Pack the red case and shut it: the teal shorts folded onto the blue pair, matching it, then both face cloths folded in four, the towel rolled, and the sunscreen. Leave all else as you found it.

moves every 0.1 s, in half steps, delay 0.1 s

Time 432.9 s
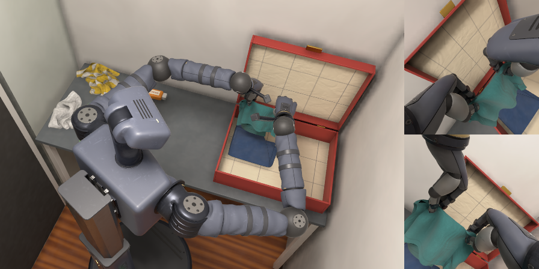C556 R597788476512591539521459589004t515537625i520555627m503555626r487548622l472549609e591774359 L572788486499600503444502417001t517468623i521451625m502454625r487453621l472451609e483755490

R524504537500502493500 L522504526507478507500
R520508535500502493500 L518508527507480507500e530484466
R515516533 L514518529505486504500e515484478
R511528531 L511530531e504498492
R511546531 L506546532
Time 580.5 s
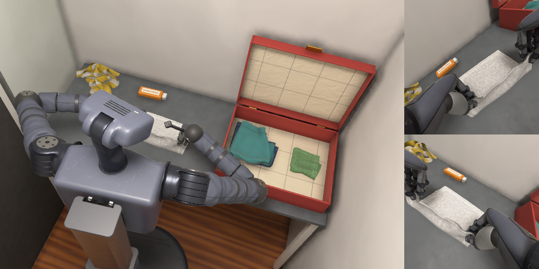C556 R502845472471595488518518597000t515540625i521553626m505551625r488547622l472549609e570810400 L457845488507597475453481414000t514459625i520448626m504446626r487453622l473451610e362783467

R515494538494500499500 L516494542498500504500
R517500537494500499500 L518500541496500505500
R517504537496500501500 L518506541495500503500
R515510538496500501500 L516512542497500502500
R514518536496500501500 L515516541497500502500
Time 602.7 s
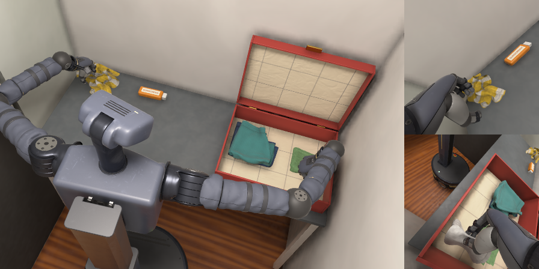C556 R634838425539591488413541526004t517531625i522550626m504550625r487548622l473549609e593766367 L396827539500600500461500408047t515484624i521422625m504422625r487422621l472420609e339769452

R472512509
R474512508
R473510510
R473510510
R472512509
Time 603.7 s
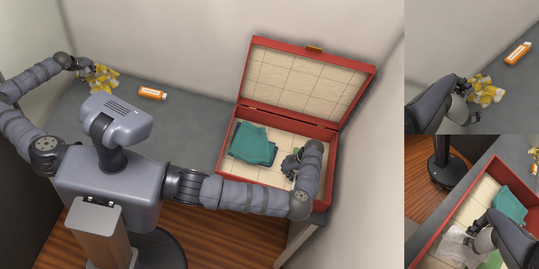C556 R619845430539591488413541526004t517532625i522550626m504550625r487548622l473549609e593765366 L396827539500600500461500408047t515484624i521422625m504422625r487422621l472420609e339769452

R480514506
R486510504
R494504502
hold
hold
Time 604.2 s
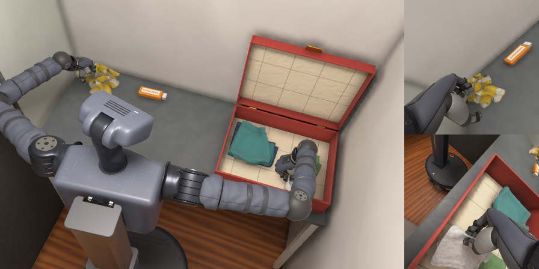C556 R615848431539591488413541526004t517532625i522550626m504550625r487548622l473549609e593766366 L396827539500600500461500408047t515484624i521422625m504422625r487422621l472420609e339769452

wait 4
R496504501
R491508501
R486512504
R483514504
R482518505
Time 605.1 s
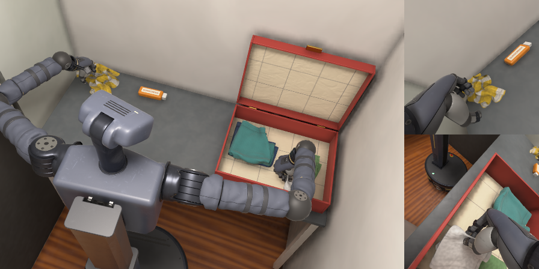C556 R613850432539591488413541526004t517532625i522550626m504550625r487548622l473549609e593767366 L395827539500600500461500408047t515484624i521422625m504422625r487422621l472420609e339769452

R483518504498500501500
R483520504e501500509
R485520503e501500509
R489512502e499502498
R491512501
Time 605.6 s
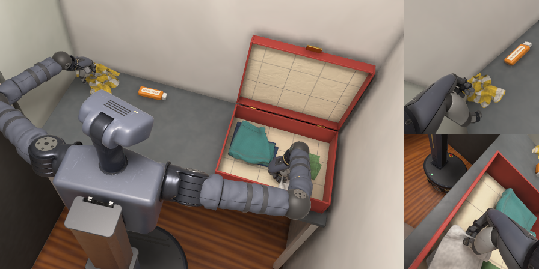C556 R609855433539591487412541526004t517532625i522550626m504550625r487548622l473549609e592768368 L396827539500600500461500408047t515484624i521422625m504422625r487422621l472420609e339769452

hold
hold
hold
Rt502536485
R499498498t500527490i498489495m500498498r500505500l499505501
Rt498508497i499507500m500509500r500512500l498515501
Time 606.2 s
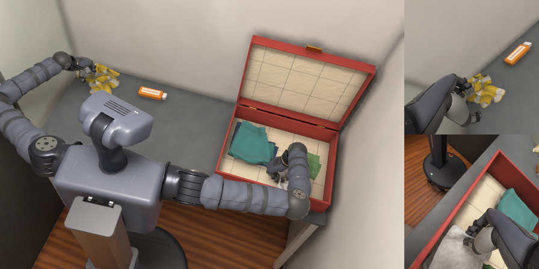C556 R608856433539591487412541526004t517532625i522551626m504551625r487549622l472550609e592769368 L395827539500600500461500408047t515484624i521422625m504422625r487422621l472420609e339769452

R498498501t498494499i499516500m500513500r499520500l500521500
R498498501503500501500t498491499i500516500m501512499r500515500
R500498500t498490500i500514499m501513500r501510499l501508499
R502496499500500500500t499495500i500506499m500507500l501503499
Rt500499500i500501499m500502500
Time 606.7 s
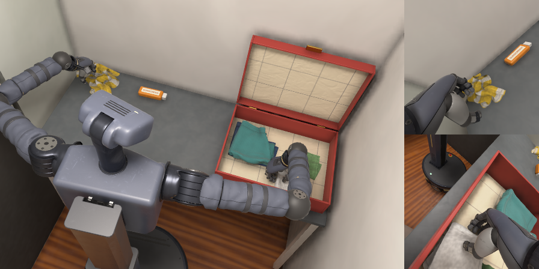C556 R608855433538592488412540526032t515524624i521571625m504570625r487569621l472570609e593768368 L395827539500600500461500408047t515484624i521422625m504422625r487422621l472420609e339769452

R500498500m500499500l500501500
Rt500501500i500499500
R498498501
R498498501
R500498500
R499498498
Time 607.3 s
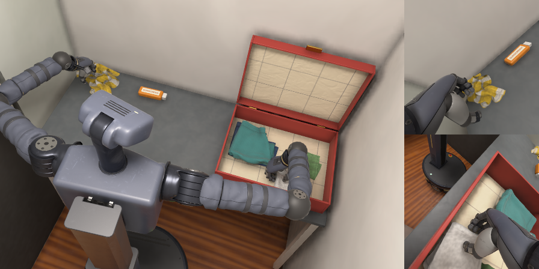C556 R608855433538592488412540526030t515524624i521569625m504569625r488569621l472571609e592768368 L395827539500600500461500408047t515484624i521422625m504422625r487422621l472420609e339769452

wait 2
R500500500
hold
R500498500
R498488501
R495476503
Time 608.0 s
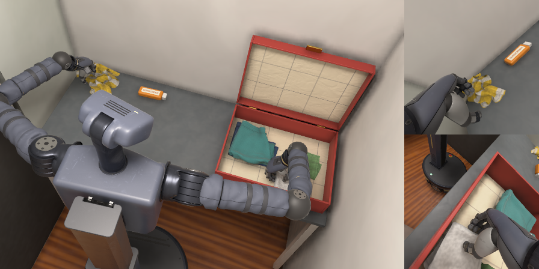C556 R608853433538592488412540526030t515524624i521569625m504569625r488569621l472571609e593767367 L396827539500600500461500408047t515484624i521422625m504422625r487422621l472420609e339769452

R491464504499500498500
R487454506
R484450508
R482452512
R480452513501502502500
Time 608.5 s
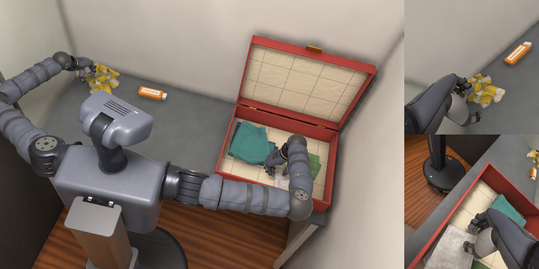C556 R604842435539591488413541526030t515524624i521569625m504569625r488569621l472571609e593763365 L395827539500600500461500408047t515484624i521422625m504422625r487422621l472420609e339769452

R478452514502504503500
R476454514504510507500
R477456515508516512500
R477456515510518512500
R478456514510520512500
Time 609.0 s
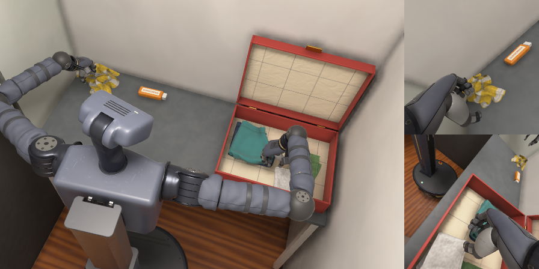C556 R598830439532594489413534536030t515524624i521569625m504569625r488569621l472571609e593760364 L395827539500600500461500408047t515484624i521422625m504422625r487422621l472420609e339769452

R476456514510520512500
R475460517510518512500
R478468514509514511500
R485478510506510508500
R492488506502506503500
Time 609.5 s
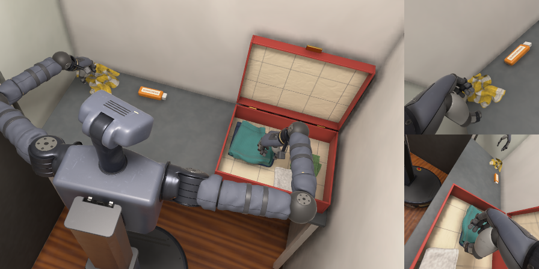C556 R591819443520598493417521552030t515524624i521569625m504569625r488569621l472571609e592755360 L395827539500600500461500408047t515484624i521422625m504422625r487422621l472420609e339769452

hold
hold
hold
R491492504499504506500t500491500i500508500m500508500r500509500l500509500 L502502499502504499500t500499500i500502500m500501500r500501500l500502500
R478484510497510509500 L505504497502508499500
R463474517497518514500 L508508497503512498500i500501500l500501500
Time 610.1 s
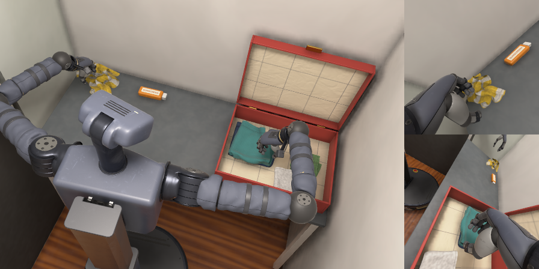C556 R589818444517598492419519555038t515520624i521573625m504573625r488574621l472576609e592755360 L396827539501600501459501409046t515484624i521423625m504423625r487423621l472421609e339770452

R454470521495522518500 L511512498506516494500t500499500m500501500
R452468525494524520500 L509512496506518494500
R450468526496524519500 L509512496507518496500
R447470525496524519500 L511514495507516496500
R448470527494524520500 L511514495507516496500
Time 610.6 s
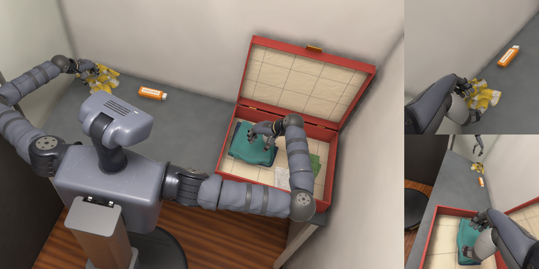C556 R575810450499599486430509571047t515516624i521577625m504577625r488578621l472580609e593758363 L399830539505600506446508416044t515483624i521424626m504424625r487423621l472421609e338772451

R447474528494524520500 L509514496507518496500
R445478529493524519500 L508514497507518496500
R445480529493526519500 L509514496507518496500
R444482527496526519500 L511514498507518496500
R444486527497524521500 L511514498505516497500
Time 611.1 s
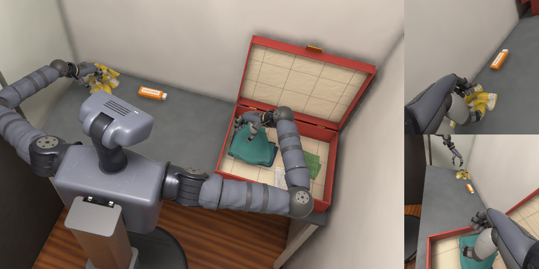C556 R560803457477596484447502585047t515516624i521577625m504577625r488578621l472580609e593763368 L402834538510599511433515427044t515483624i521424626m504424625r487423621l472421609e338775450

R443488530495522522500 L509514496504514495500
R442490531495522522500 L509516496506514494500
R440490532495522522500 L509518499506514494500
R440490532495522522500 L509518499503514493500
R440492532495522522500 L509516499503512493500
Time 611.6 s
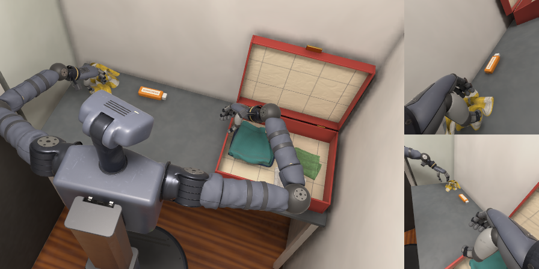C556 R543799466455588487467497594047t515516624i521577625m504577625r488578621l472580609e593769374 L405838537517598513425522438044t515483624i521424626m504424625r487423621l472421609e340780450

R438494534495522522500 L510516501504512495500
R438494536495522522500e497518531 L508518502506512494500
R436494537495522522500 L510520501504512492500
R433496537495524522500 L510520501503514493500
R432498538495524522500 L508518502504514495500
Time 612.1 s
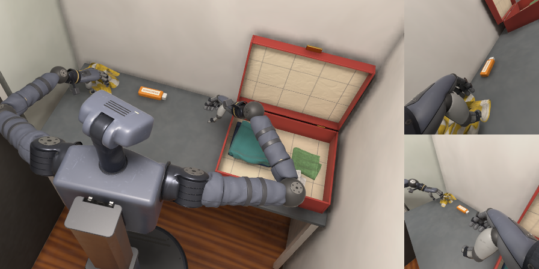C556 R525797476435576494488497599047t515516624i521577625m504577625r488578621l472580609e591776383 L408843537525596514420529448044t515483624i521424626m504424625r487423621l472421609e343786451

R436498537495522522500 L508518502506512494500
R446498531498518518500 L506516501504508495500
R462500523497512514500 L506510501502506496500
R481500510498506508500 Le505500504
L502500499
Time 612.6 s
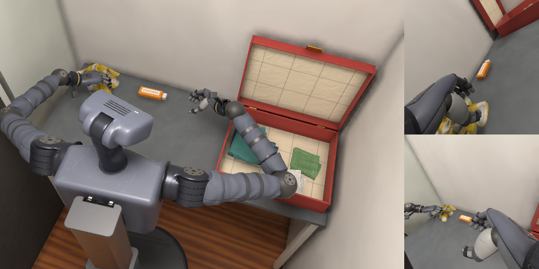C556 R510797484424564503504500600047t515516624i521577625m504577625r488578621l472580609e588782392 L409847538530594515417534456044t515483624i521424626m504424625r487423621l472421609e346790452

hold
hold
L503508501
L504518502
L508526504500502500500
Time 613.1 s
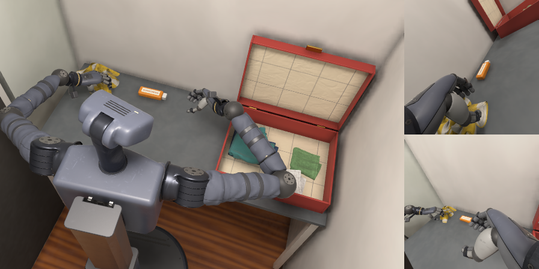C556 R510797484423564503504500600047t515516624i521577625m504577625r488578621l472580609e588781391 L410848538530594515417534456044t515483624i521424626m504424625r487423621l472421609e347791452

R500500500 L509530503
L512534504
L509534503
L508526504
L505518504
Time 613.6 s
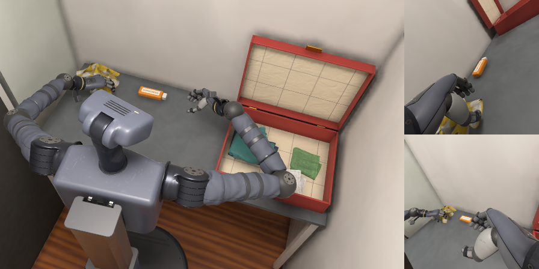C556 R510797484423564503504500600047t515516624i521577625m504577625r488578621l472580609e588781391 L412856539530594515416534457044t515483624i521424626m504424625r487423621l472421609e352796453

L503510501
hold
L500500500
hold
Lt500496500i500505500m500505500r500504500l500505500
Lt500495500r500505500
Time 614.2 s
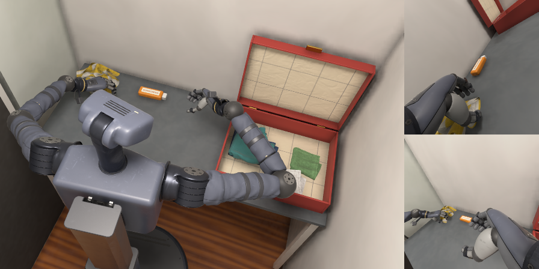C556 R510797484423564503504500600047t515516624i521577625m504577625r488578621l472580609e588782391 L413858539530594515416534457042t515482624i521425626m504425625r487424621l472422609e353797454

Li500505500m500505500l500505500
Lt500496500i500506500m500505500r500504500l500505500
Lt500496500i500505500m500505500r500504500l500505500
Lt500496500i500506500m500505500r500504500l500505500
Lt500496500i500506500m500506500r500504500l500505500
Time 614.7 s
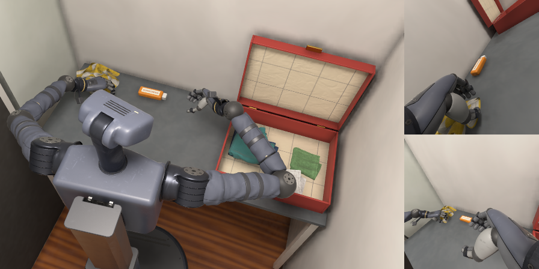C556 R510797484423564503504500600047t515516624i521577625m504577625r488578621l472580609e588782391 L413858539530594515416534457027t515475624i521434626m504434626r487431621l472431609e353797454

Lt500496500i500506500m500506500r500504500l500505500
Lt500496500i500506500m500506500r500504500l500505500
Lt500496500i500506500m500506500r500504500l500505500
Lt500495500i500506500m500506500r500504500l500505500
Lt500495500i500506500m500506500r500504500l500505500
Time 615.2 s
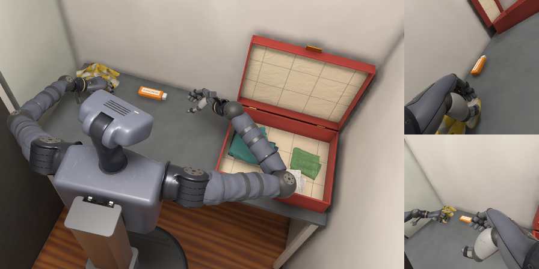C556 R510797484423564503504500600047t515516624i521577625m504577625r488578621l472580609e588782391 L413858539530594515416534457011t515469624i521443626m504443626r487437621l472439609e353797454

Lt500495500i500506500m500506500r500504500l501505500
Lt500495500i500507499m500506499r500504500l501505500
Lt500495500i500507498m500506499r500504500l500505500
Lt500494500m500505500r500505500l500505500
Lt500493500r500505500l500505500
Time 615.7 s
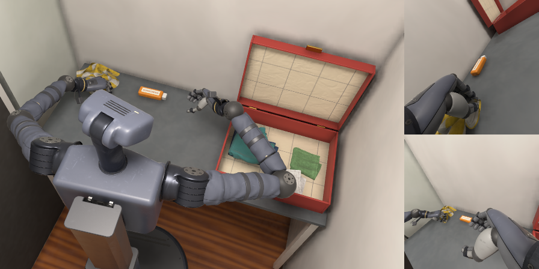C556 R510797484423564503504500600047t515516624i521577625m504577625r488578621l472580609e588782391 L413858539530594515416534457001t515465625i521450626m503450626r487444621l472447609e353797454

Lt501485495i499508497m501505497r500509500l500504500
Lt502472489i498516494m501509495
Lt504463482i497522490m502512493
hold
hold
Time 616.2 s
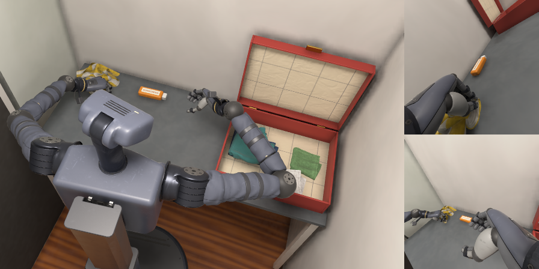C556 R510797484423564503504500600047t515516624i521577625m504577625r488578621l472580609e588782391 L413858539530594515416534457000t516462625i521451625m502453625r487453621l472451609e353797454

Lm503509495
hold
hold
Lm501510494
hold
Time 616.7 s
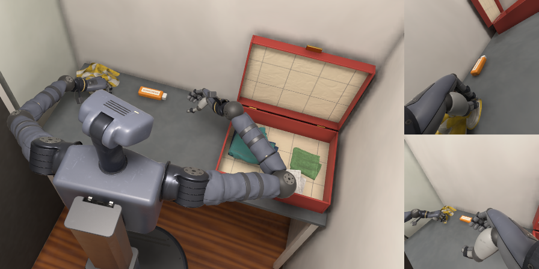C556 R510797484423564503504500600047t515516624i521577625m504577625r488578621l472580609e588782391 L413858539530594515416534457000t517462625i522451625m504452626r487453621l472451609e353797454

hold
hold
Lm503509495
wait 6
L499484498
L497466499497498499500
L496444498493498500500e476462504
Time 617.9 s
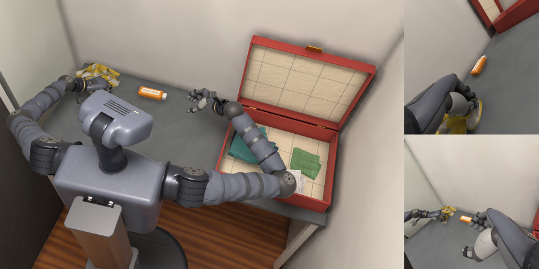C556 R510797484423564503504500600047t515516624i521577625m504577625r488578621l472580609e588782391 L413856539530594515416534457000t516462625i522451625m502453625r487453621l472451609e351795453

R500500500 L498430497493498500500e474452508
L496424498493498500500
L498426497491498501500
L499426496488496500500
L499424496488496500500
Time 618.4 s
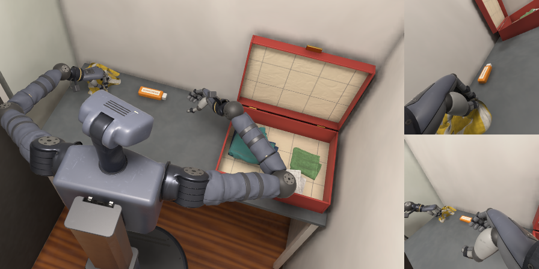C556 R510797484423564503504500600047t515516624i521577625m504577625r488578621l472580609e588782392 L412837538530595508417530452000t517462625i522451625m502453625r487453621l472451609e345783454

L499424496487498499500
L501426494486498497500
L503426493484496498500
L504424492486496500500e497460509
L506424491486496500500
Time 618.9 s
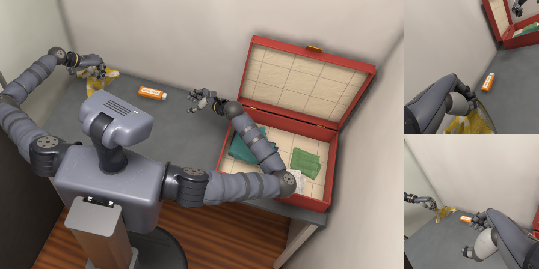C556 R510797484423564503504500600047t515516624i521577625m504577625r488578621l472580609e588782392 L413816536531595497419524446000t517462625i522451625m502453625r487453621l472451609e343774456

L506426491484496498500
L507426493486496497500
L507426493486496497500
L509428489483494497500
L511428488482492495500
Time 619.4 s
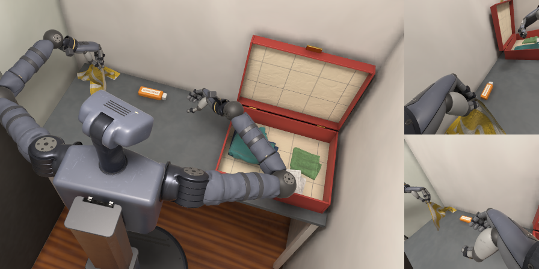C556 R510797484423564503504500600047t515516624i521577625m504577625r488578621l472580609e588782392 L414796533533593486422518440000t517462625i522451625m502453625r487453621l472451609e344766458

L514428488482490495500e504468507
L516428487482490495500
L517428486484490494500
L519428485483490492500
L522428483481490493500
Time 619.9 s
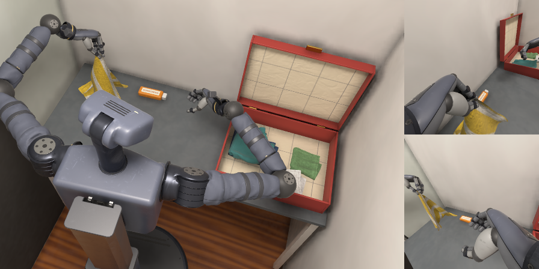C556 R510797484423564503504500600047t515516624i521577625m504577625r488578621l472580609e588782391 L419776529540588474429512431000t516462625i522451625m502453625r487453621l472451609e346759460

L524432482481490493500
L527434482484490494500
L527434482484490494500e513472508
Re500500500 L527436482481490493500e512468507
L529440483483490492500
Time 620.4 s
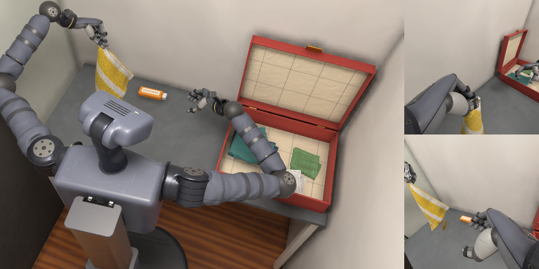C556 R510797484423564503504500600047t515516624i521577625m504577625r488578621l472580609e588782392 L426758524548580464436503423000t516462625i522451625m502453625r487453621l472451609e349752462

L533442481486490490500
L533446478490490488500
L539446479492490488500
L545448477492490488500
L548450475491490487500
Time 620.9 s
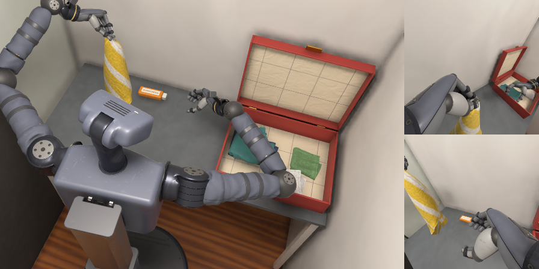C556 R510797484423564503504500600047t515516624i521577625m504577625r488578621l472580609e588782392 L436742519559571461444500417000t516462625i522451625m502453625r487453621l472451609e351747463

L550452474493490486500e506482501
L553454475493490486500e509478503
L553458475491490487500
L545466477493492490500
L532476484496494493500
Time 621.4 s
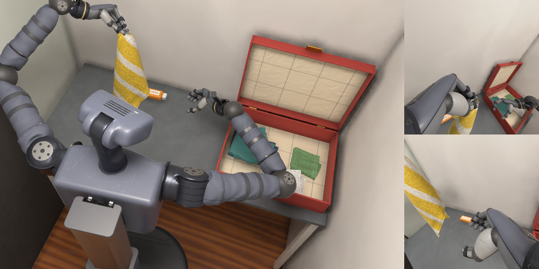C556 R510797484423564503504500600047t515516624i521577625m504577625r488578621l472580609e588782392 L451729512570560462452500412000t516462625i521451625m502453625r487453621l472451609e353743464

L516488492
L503498498499500498500
L498500501
hold
hold
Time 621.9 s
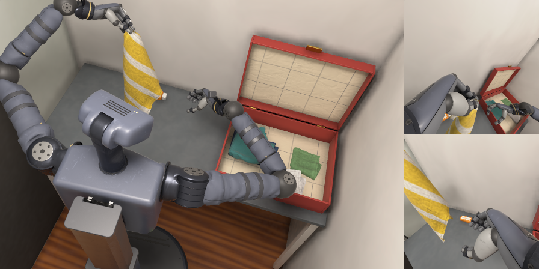C556 R510797484423564503504500600047t515516624i521577625m504577625r488578621l472580609e588782392 L454727510573557462454500411000t516462625i521451625m502453625r487453621l472451609e354742464

L502500499
hold
L500500500
hold
hold
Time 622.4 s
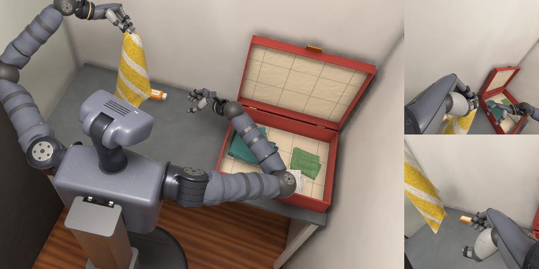C556 R510797484423564503504500600047t515516624i521577625m504577625r488578621l472580609e588782392 L454727510572557462453500411000t516462625i521451625m502453625r487453621l472451609e354742464

hold
hold
hold
hold
hold
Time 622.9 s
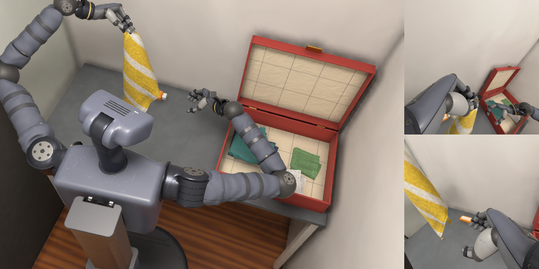C556 R510797484423564503504500600047t515516624i521577625m504577625r488578621l472580609e588782392 L454727510572557462453500412000t516462625i521451625m502453625r487453621l472451609e354742464

hold
hold
hold
hold
hold
